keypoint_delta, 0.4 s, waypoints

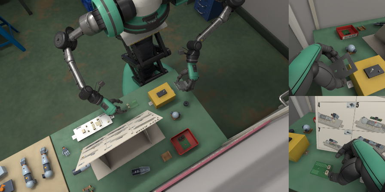R -181 1010 384, 57 76 31, 48 0 -88, 26, tips 15 18 124, 15 75 125, 6 43 74, -10 40 66, -22 39 59. L 154 966 488, -50 82 -28, -48 0 88, 51, tips 15 -12 125, 24 -78 125, 6 -78 126, -10 -43 56, -22 -42 51. Base. Camera 1070, -5 91 40, 100 6 0

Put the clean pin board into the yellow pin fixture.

R520544517503500497499501505t500500500i500501500m500500500r500500500l500500500 L500500500507500487493500513t501485498i499507499m500508498r500501501l501500500 B500500500
